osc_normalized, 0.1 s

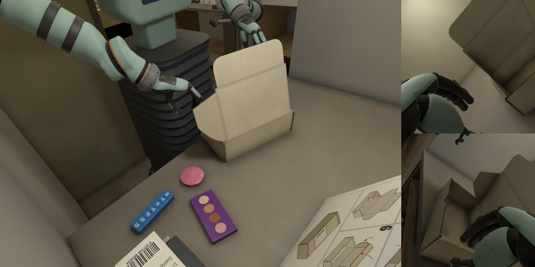R 380 -250 957, 8 12 -99, 68 72 14, 25, tips 13 22 103, 18 58 104, 3 62 104. L 397 48 994, 29 -10 -95, -90 32 -31, 46, tips 13 -9 105, 18 -68 105, 4 -67 105. Base. Camera 775 -571 1286, -57 52 -63, 74 66 -12

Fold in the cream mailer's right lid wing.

[0.053, 0.049, -0.062, 0.002, -0.008, 0.142, 0.46, -0.015, -0.125, 0.030, 0.005, 0.087, 0.019, 0.000, 0.048, 0.014, 0.002, 0.003, -0.001, 0.000, 0.000, 0.000, -0.06, -0.001, -0.004, 0.006, 0.000, 0.000, 0.000, 0.000, 0.000, 0.000, 0.000, 0.000, 0.000]
